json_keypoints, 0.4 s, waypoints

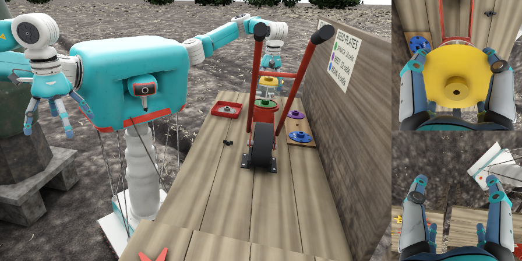R 318 -347 1017, 1 0 -100, 0 100 0, 126, tips 0 -73 123, 72 0 123, 0 72 123, -72 0 123. L 340 469 966, 0 -1 -100, -14 -99 1, 116, tips 0 66 124, 65 0 124, 0 -63 124, -64 0 124. Base. Camera 965 -440 1302, -68 56 -47, 63 78 1
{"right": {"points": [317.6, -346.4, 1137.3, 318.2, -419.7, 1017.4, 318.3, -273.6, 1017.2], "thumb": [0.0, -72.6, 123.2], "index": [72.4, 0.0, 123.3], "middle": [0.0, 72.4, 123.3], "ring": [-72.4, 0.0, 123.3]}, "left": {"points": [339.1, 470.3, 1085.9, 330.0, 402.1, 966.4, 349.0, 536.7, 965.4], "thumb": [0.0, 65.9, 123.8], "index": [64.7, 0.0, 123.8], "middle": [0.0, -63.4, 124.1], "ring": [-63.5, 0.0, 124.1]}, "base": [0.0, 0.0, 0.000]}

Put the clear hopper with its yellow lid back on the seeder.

{"right": {"points": [317.6, -346.6, 1137.2, 318.2, -419.9, 1017.3, 318.4, -273.8, 1017.1]}, "left": {"points": [340.1, 469.3, 1078.4, 332.3, 408.7, 958.8, 349.0, 528.1, 958.0], "thumb": [0.0, 51.6, 126.5], "index": [42.7, 5.0, 126.8], "middle": [2.0, -44.3, 127.1], "ring": [-44.5, 5.0, 127.1]}, "base": [-0.1, 0.0, 0.000]}
